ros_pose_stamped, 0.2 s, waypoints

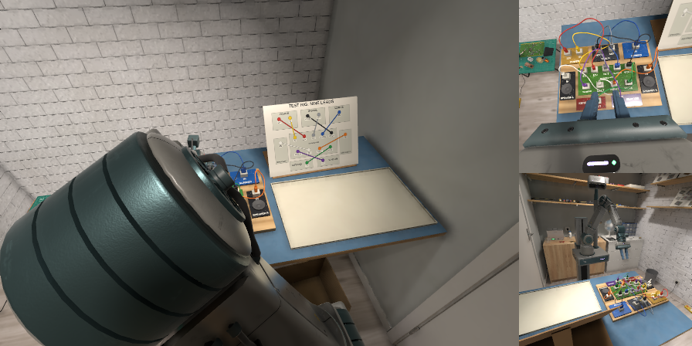R 518 150 1045, 58 -5 -82, -9 -100 0, 26. Base. Head -16 43. Camera 3 127 1551, 70 -20 -68, -28 -96 0
pose: {position: {x: 0.5183, y: 0.1502, z: 1.0449}, orientation: {x: 0.952, y: -0.045, z: 0.303, w: 0.013}}
gripper: {position: 0.0259}
base: {forward: 0.0000, left: 0.0000, turn_left: 0.000}
head: {pan: -0.281, tilt: 0.747}

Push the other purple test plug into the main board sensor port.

finished: true
